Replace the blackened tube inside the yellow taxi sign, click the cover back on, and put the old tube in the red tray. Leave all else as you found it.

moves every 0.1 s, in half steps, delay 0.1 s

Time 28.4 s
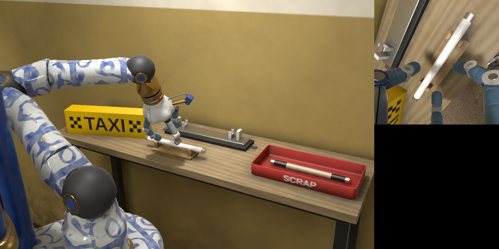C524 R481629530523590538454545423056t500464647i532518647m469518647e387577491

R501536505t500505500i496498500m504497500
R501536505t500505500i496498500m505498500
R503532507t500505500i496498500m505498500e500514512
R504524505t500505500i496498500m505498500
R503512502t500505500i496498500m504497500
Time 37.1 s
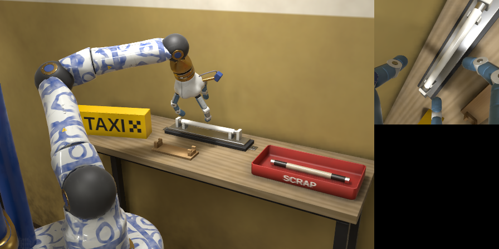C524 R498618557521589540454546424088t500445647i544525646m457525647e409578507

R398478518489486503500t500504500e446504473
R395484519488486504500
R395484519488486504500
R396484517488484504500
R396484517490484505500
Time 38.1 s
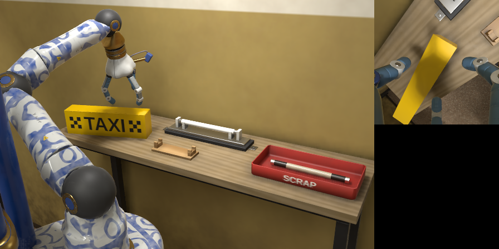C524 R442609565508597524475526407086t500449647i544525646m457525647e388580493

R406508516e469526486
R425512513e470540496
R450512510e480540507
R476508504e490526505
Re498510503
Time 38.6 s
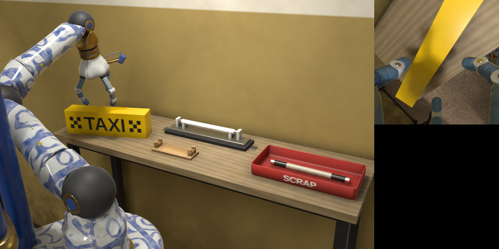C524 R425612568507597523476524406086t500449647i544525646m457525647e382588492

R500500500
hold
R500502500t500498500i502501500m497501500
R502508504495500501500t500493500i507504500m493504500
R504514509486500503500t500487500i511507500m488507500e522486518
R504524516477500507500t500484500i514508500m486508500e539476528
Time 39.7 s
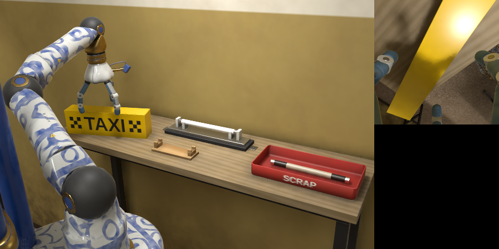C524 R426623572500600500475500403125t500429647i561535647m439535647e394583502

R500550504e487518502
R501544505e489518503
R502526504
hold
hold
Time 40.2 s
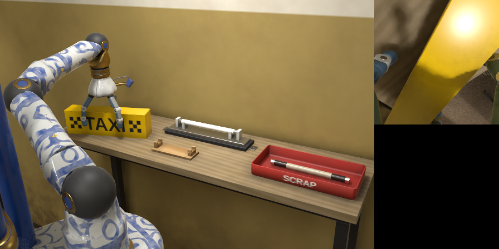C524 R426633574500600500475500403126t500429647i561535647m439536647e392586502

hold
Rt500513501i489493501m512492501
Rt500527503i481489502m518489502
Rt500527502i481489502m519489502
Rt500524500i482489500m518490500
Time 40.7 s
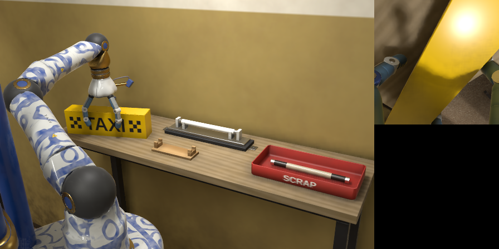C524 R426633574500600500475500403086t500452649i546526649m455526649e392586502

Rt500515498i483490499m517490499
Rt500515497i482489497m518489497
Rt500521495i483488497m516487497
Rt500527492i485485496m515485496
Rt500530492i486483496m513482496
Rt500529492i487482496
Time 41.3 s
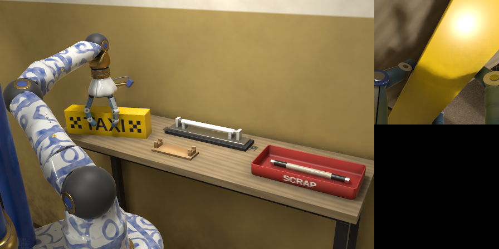C524 R426633574500600500475500403069t500459649i535525649m465524649e392586502

Rt500529491
hold
R500496500
R500480500
R501458498
R507430497
R515414495500502500500
R548434489500506500500
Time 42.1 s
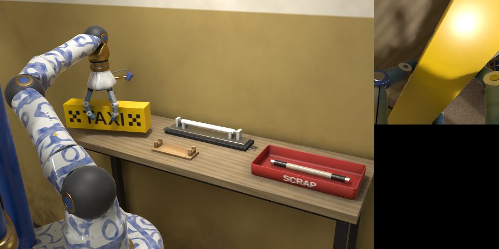C524 R427623574500600500474500403069t500459649i535525649m465524649e397581502

R584466480500510500500
R602488477499512502500
R604496474500512500500
R604498474500510500500
R604498474500510500500
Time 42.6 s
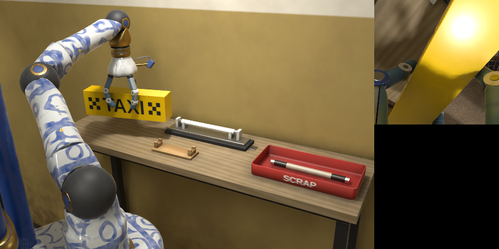C524 R450616568500600500465500406069t500459649i535525649m465524649e407576506

R606500475501512498500
R606500475501512498500
R606498475501512498500
R606498475500510500500
R604498474500510500500
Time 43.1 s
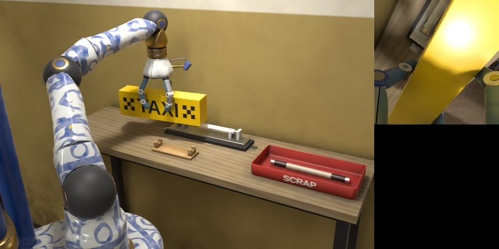C524 R479616562499600501456500410069t500459649i535525649m465524649e422575511

R604500474499512497500
R599500475499512497500
R588498478501510498500
R566498484
R541498490501504498500
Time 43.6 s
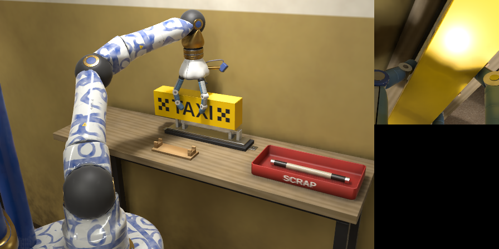C524 R505617556500600500447500415069t500459649i535525649m465524649e440576514

R519498495
hold
hold
hold
hold
R502512501
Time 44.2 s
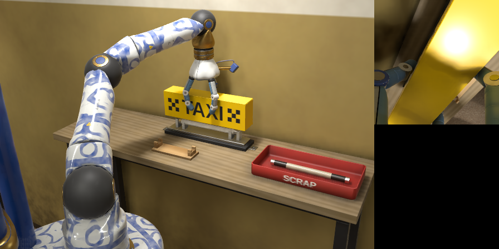C524 R509617555500600501446501416069t500459649i535525649m465524649e442576514

R503528499e494516510
R502538501
R500540500
R498534499
R500528500
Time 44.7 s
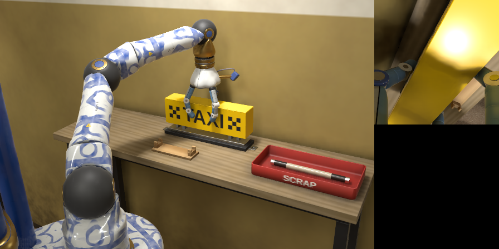C524 R509625556500600501446501416069t500459649i535525649m465524649e439580517

R500520500
R501514498
R498508499
R500502500
hold
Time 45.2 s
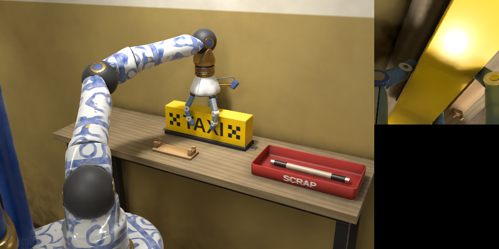C524 R509630556500600501446501416069t500459649i535525649m465525649e439581517

hold
R500506500
R500514500
R500522500
R500526500
R500528500
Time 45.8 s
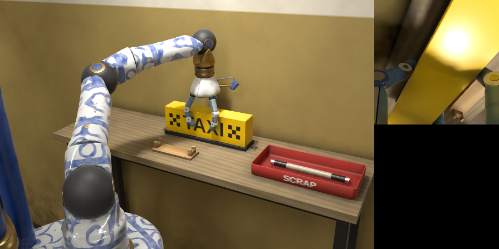C524 R509631555501600501447501415068t500459648i535525648m465524649e438582518

R502524501
R502518501499500502500
R502512501
R502502501
R500492500
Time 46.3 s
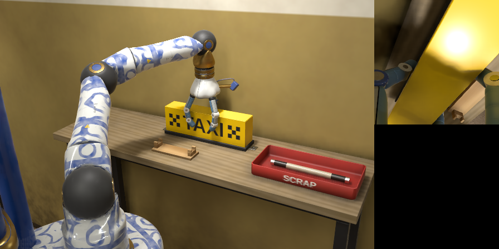C524 R509631556500600501447501415068t500459648i534525648m465525649e438582517

R500492500
hold
hold
R501496498t500505500i493492499m507492499
R501498498t500499500i499500500m500499500
Ri501500500m499500500
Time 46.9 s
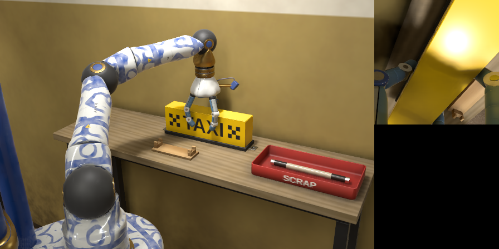C524 R509630555500600501447501415069t500458649i534525649m465525649e438581517

R502498501t500500499i502501500m498501500
Rt500499500i503501500
Rt500498500i503501500m497501500
Rt500494499i508500498m493501498
R500496500t500490498i513502497m488502497
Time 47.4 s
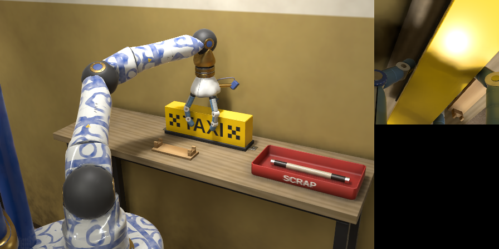C524 R509630556500600501447501415078t500454648i538528648m461528649e439581517

R500482500t500487499i515504498m485503497
R500464500t500485500i517506499m486505499
R500440500t500484500i514506500m487506500
R498422496t500487499m490505500
R490420482507500497500
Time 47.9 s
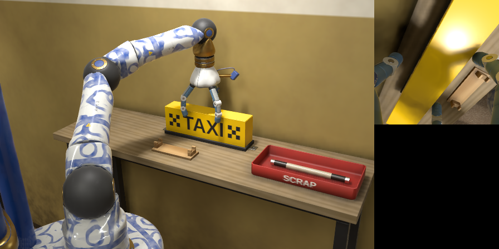C524 R509618555500600501447501415121t500432647i560535647m441534647e441577515

R478432466514500492500t500497500
R465452449520500486500
R459470436525500482500e389470456
R453480430527500481500t500501500e383478451
R454482428527500481500e389484445
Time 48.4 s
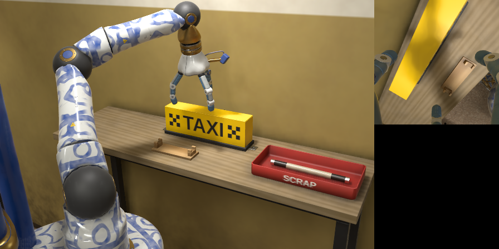C524 R500606542513597521448525418126t500429647i561535647m439535647e419567504

R455484431525502482500
R460488439522502483500
R471490455516500489500
R481494470510500492500
R490498485
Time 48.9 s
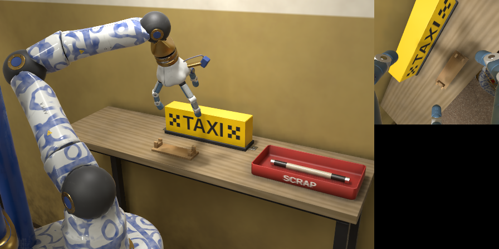C524 R492602529525588540452547426125t500429647i561535647m439535647e399566492

R496498495501500498500
hold
hold
hold
hold
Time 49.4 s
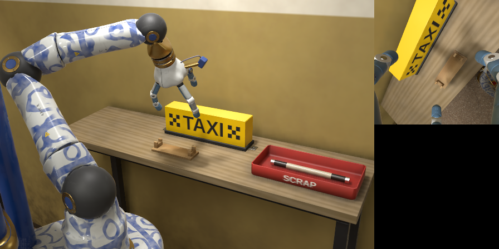C524 R492602528525588540453547426125t500429647i561535647m439535647e398567491

hold
hold
hold
R500500500
hold
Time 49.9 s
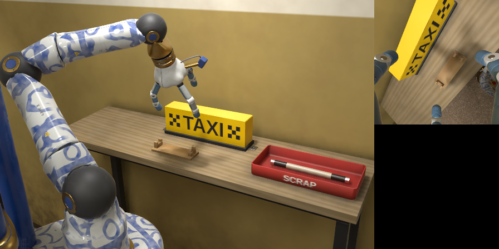C524 R492602528525588540453547426125t500429647i561535647m439535647e398567491

done
